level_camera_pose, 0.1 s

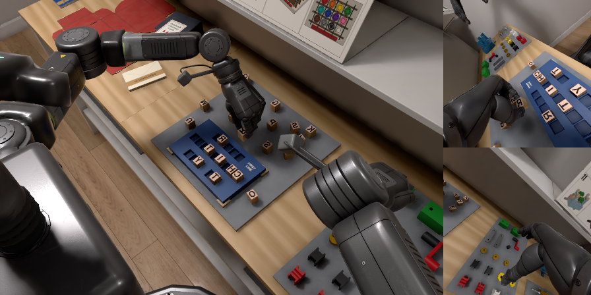R 166 580 300, 0 100 0, 77 0 63, 96, tips 15 -12 123, 21 106 124, 4 106 125, -13 107 122, -28 104 102. L -26 746 620, 0 100 0, -58 -1 81, 8, tips 15 -31 124, 15 -63 125, 7 -44 67, -10 -40 59, -21 -39 54. Base. Camera 1612, -9 79 61, 99 11 0
R542645325500600500577500563096t500500500i500500500m500500500r500500500l500500500 L493686405500600500442499581008t500500500i500500500m500500500r500500500l500500500 B500500500

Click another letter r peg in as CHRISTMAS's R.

R541645325500600500578500563096 L491686402499600500417499556000t500492498i501507498m500500498r500500498l500500499
